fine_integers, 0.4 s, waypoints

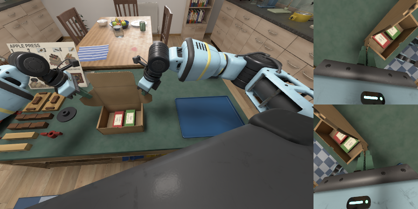R 535 -80 198, 25 25 -93, 71 -70 0, 2. L 604 178 197, 11 -34 -93, -97 -26 -2, 2. Base. Head -19 54. Camera 185 -24 577, 56 -19 -81, -32 -95 0
53541,-8007,19779,-27305,-11347,-4993,246,60363,17822,19667,22986,-17700,4361,241,0,0,0,-3306,9411

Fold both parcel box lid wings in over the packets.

52383,-6988,19646,-29203,-7367,-5657,410,59044,17492,19654,25506,-14402,5448,405,-11,-15,0,-3283,9406
